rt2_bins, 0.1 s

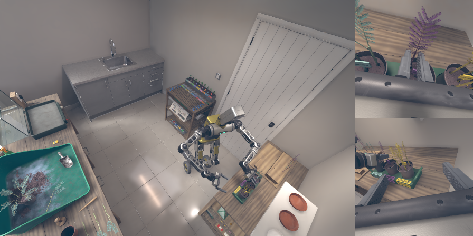R 568 -209 187, 61 75 -26, 77 -63 0, 110. L 626 130 88, 86 27 -44, 30 -95 0, 13. Base. Camera 805 -892 1475, -62 30 -73, 33 94 11

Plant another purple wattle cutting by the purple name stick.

0 128 128 128 128 128 128 0 124 127 130 128 128 128 224 128 128 128
